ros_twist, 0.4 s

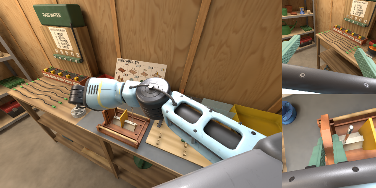R 590 30 154, 47 -40 -79, -65 -76 0, 16. L 285 556 436, 98 19 -9, 17 -97 -16, 110. Base. Head -16 38. Camera 99 -24 592, 76 -22 -62, -28 -96 0

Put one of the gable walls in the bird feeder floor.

right_twist: {linear: {x: 0.002, y: 0.000, z: -0.023}, angular: {x: 0.00, y: 0.00, z: 0.00}}
right_gripper: {position: 0.000}
left_twist: {linear: {x: 0.000, y: 0.000, z: 0.000}, angular: {x: 0.00, y: 0.00, z: 0.00}}
left_gripper: {position: 0.110}
cmd_vel: {linear: {x: 0.000, y: 0.000}, angular: {z: 0.000}}
head: {pan: 0.00, tilt: 0.00}
